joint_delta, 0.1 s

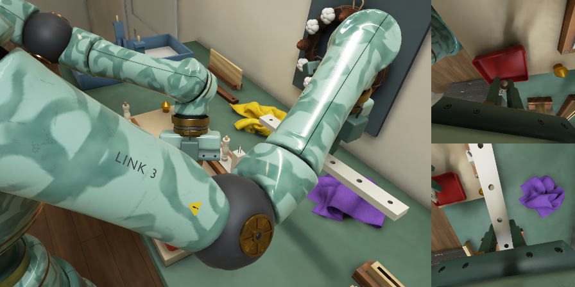R joints 38 25 -12 85 145 156 45, 492 -333 203, 0 2 -100, 98 -20 0, 27. L joints 48 -13 -72 57 92 -93 137, 335 -174 97, -29 -32 -90, 74 -67 0, 16. Torso joints 498. Base. Camera 73 -492 561, 55 54 -63, 73 -68 5

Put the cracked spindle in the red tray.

R500500500500500500500490 L486495498473481526473485 B500500500
